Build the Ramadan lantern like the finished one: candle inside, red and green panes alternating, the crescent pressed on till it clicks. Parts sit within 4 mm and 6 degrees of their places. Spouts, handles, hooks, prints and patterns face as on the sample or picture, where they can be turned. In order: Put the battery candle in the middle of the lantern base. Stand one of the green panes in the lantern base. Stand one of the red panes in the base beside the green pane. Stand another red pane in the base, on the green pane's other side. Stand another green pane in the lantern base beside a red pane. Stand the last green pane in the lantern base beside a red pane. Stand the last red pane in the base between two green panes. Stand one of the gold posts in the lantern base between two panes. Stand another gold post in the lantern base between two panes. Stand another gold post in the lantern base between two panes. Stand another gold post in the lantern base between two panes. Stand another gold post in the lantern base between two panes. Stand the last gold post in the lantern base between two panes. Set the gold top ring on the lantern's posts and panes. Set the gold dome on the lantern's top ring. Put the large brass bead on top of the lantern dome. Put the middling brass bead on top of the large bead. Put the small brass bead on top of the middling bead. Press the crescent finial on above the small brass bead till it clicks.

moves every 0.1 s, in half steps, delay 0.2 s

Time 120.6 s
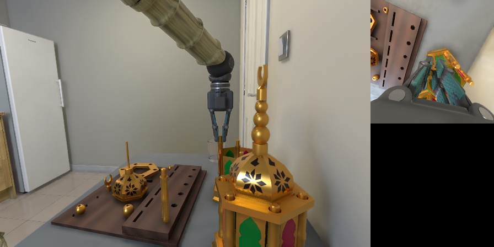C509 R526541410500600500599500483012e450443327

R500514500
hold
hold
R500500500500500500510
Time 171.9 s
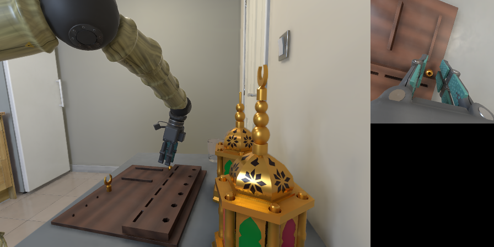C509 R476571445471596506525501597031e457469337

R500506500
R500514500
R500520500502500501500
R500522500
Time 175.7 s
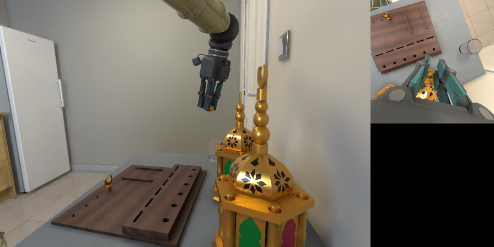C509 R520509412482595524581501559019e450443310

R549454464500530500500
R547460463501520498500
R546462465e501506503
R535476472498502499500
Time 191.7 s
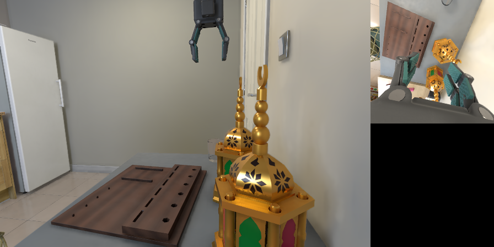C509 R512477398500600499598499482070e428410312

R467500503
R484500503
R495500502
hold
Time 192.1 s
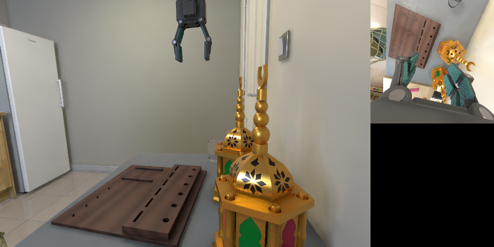C509 R504476399500600499598500482070e425407309

hold
hold
hold
hold
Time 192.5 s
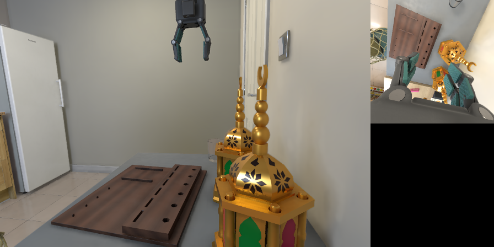C509 R504476399500600499598500482070e425407309

hold
hold
hold
hold
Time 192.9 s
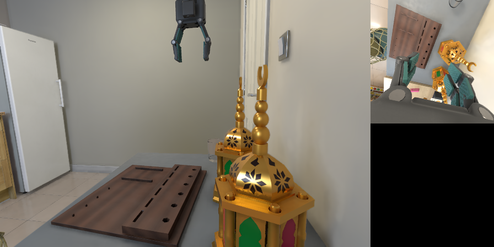C509 R504476399500600499598500482070e425407309

done
